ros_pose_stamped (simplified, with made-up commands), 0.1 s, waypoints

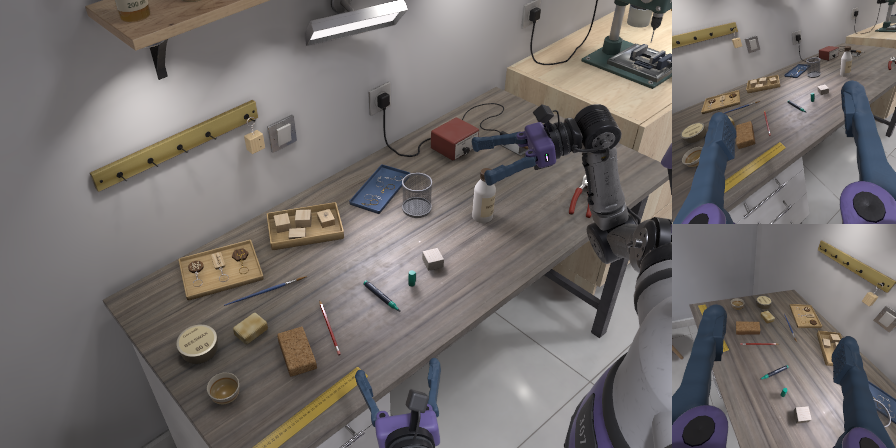R 373 -406 406, 93 28 -23, 28 -96 -4, 100. L 465 32 301, 29 -95 -7, -95 -30 11, 100. Camera 355 641 1162, 22 -72 -66, -97 -23 -7
right_pose: {position: {x: 0.3725, y: -0.4059, z: 0.4056}, orientation: {x: -0.778, y: -0.097, z: -0.612, w: 0.105}}
right_gripper: {position: 0.1000}
left_pose: {position: {x: 0.4646, y: 0.0317, z: 0.3008}, orientation: {x: 0.610, y: -0.403, z: 0.526, w: 0.435}}
left_gripper: {position: 0.1000}

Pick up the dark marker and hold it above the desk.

right_pose: {position: {x: 0.4194, y: -0.4018, z: 0.3593}, orientation: {x: -0.829, y: -0.018, z: -0.554, w: 0.070}}
left_pose: {position: {x: 0.4647, y: 0.0318, z: 0.3008}, orientation: {x: 0.610, y: -0.403, z: 0.526, w: 0.435}}
